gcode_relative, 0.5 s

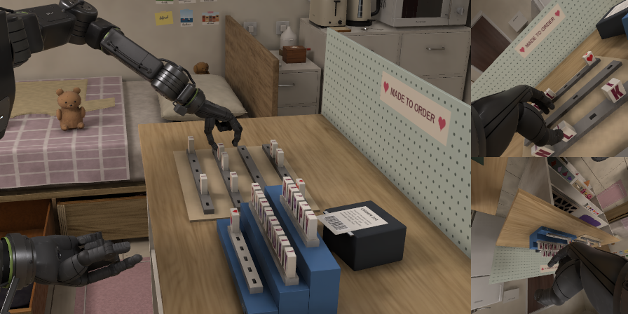R 453 -296 226, 94 23 25, 2 70 -71, 29, tips 12 11 104, 12 68 105, 5 37 62, -9 34 56, -18 33 50. L 486 447 89, 17 5 -98, -95 -27 -18, 36, tips 13 -15 104, 20 -63 106, 5 -64 105, -9 -34 56, -18 -32 50. Base. Camera 650 -930 627, -9 92 -38, 99 10 1

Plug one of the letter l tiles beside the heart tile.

T1 G91 G1 X0.0 Y0.0 Z0.0 A0.0 B0.0 C0.0 S29.1
T2 G91 G1 X0.2 Y2.0 Z-2.1 A0.0 B-0.4 C0.1 S35.8
